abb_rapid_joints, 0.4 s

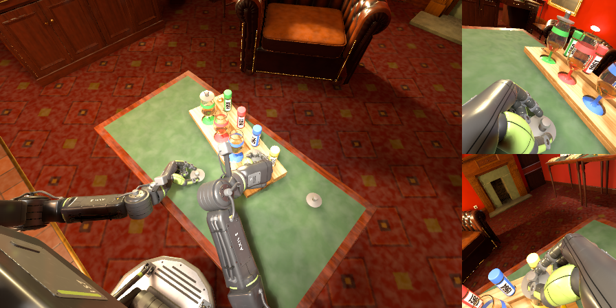R joints 24 22 -39 115 -18 -83 121, 553 -134 971, 71 40 -58, 48 -87 0, 2, tips 15 34 124, 16 58 125, 7 45 63, -10 42 56, -22 42 51. L joints 10 22 -55 107 -35 -63 136, 468 43 829, 60 -56 -57, -68 -73 0, 15, tips 15 -26 124, 16 -67 125, 6 -43 73, -10 -40 66, -21 -39 59. Torso joints 463. Base. Camera 189 -252 1578, 47 26 -85, 50 -87 1
T_ROB_R: MoveAbsJ [24.3,21.7,-39.4,115.4,-18.0,-82.9,121.1], vmax, fine, tool0;
T_ROB_R: g_MoveTo 2.0;
T_ROB_R: Set_thumb [15.2,34.2,124.4];
T_ROB_R: Set_index [15.8,57.6,125.4];
T_ROB_R: Set_middle [6.5,44.8,62.6];
T_ROB_R: Set_ring [-9.9,42.1,55.9];
T_ROB_R: Set_little [-21.9,41.8,50.6];
T_ROB_L: MoveAbsJ [10.4,22.1,-54.9,106.7,-35.1,-62.6,136.3], vmax, fine, tool0;
T_ROB_L: g_MoveTo 14.8;
T_ROB_L: Set_thumb [15.0,-25.6,123.8];
T_ROB_L: Set_index [15.6,-67.3,125.1];
T_ROB_L: Set_middle [6.3,-43.4,73.5];
T_ROB_L: Set_ring [-9.8,-39.8,65.7];
T_ROB_L: Set_little [-21.1,-39.0,59.3];
Set_torso [462.7];
Set_base [0.0,0.0,0.0];

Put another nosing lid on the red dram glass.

T_ROB_R: MoveAbsJ [23.6,21.7,-39.5,114.9,-18.5,-81.8,121.6], vmax, fine, tool0;
T_ROB_R: g_MoveTo 0.0;
T_ROB_R: Set_thumb [18.1,52.3,118.3];
T_ROB_R: Set_index [18.5,40.9,119.5];
T_ROB_R: Set_middle [6.5,44.8,62.5];
T_ROB_R: Set_ring [-10.4,41.5,56.6];
T_ROB_R: Set_little [-21.5,41.9,50.5];
T_ROB_L: MoveAbsJ [10.7,21.2,-54.9,105.0,-35.6,-61.9,136.7], vmax, fine, tool0;
T_ROB_L: g_MoveTo 15.8;
T_ROB_L: Set_thumb [15.5,-25.4,124.2];
T_ROB_L: Set_index [14.4,-69.5,125.6];
T_ROB_L: Set_middle [6.3,-43.5,73.8];
T_ROB_L: Set_ring [-9.8,-40.1,65.7];
T_ROB_L: Set_little [-21.2,-39.1,59.3];
Set_base [0.0,-0.1,0.0];
